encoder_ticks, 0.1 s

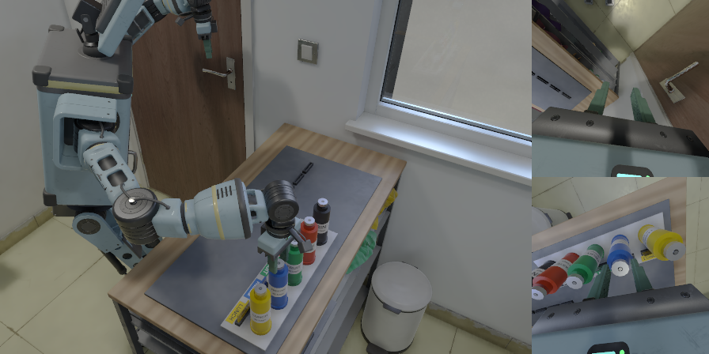R joints 87 76 -67 72 -96 96 46, 437 -622 183, 0 0 -100, -77 -63 0, 36. L joints 124 56 -81 113 107 -105 51, 404 267 358, 8 -1 -100, 17 99 0, 39. Torso joints 491. Base. Camera 242 -1277 1025, 18 75 -64, 97 -24 0
3040,2907,1291,2867,954,3139,2572,36,3453,2682,1126,3334,3264,850,2623,39,491,0,0,2048

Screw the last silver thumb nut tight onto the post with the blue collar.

3037,2907,1296,2869,952,3140,2272,36,3453,2682,1126,3334,3264,850,2623,39,491,0,0,2048
